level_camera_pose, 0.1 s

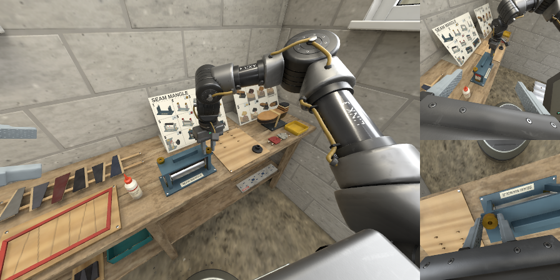R -7 416 430, 0 100 0, -88 0 -48, 31. L -297 160 164, 60 51 62, 71 3 -71, 110. Base. Head -17 40. Camera 1377, 0 65 76, 100 0 0
R498604357500600500412500452031 L426540291560551562571503429110 B500500500 E500500

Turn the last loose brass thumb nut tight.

R498604357500600500413500452042 E499501
